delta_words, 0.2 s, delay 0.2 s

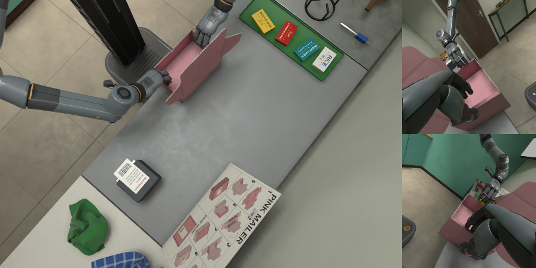R -164 917 319, 13 98 13, 66 -18 73, 34, tips 17 22 124, 26 72 125, 6 72 124, -15 72 121. L 19 899 499, -7 99 -10, 63 12 77, 33, tips 17 -22 123, 26 -71 124, 6 -71 124, -15 -72 121. Base. Camera 1011, 1 99 13, 100 -1 0

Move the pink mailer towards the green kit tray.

R down 7 near 2 tipleft 1 open 1t500500500i500500500m500502503r500499500 L right 13 down 9 away 24 tipnear 2 cw 3 tipleft 2 open 1t500500500i500500500m500500500r500500500 B500500500
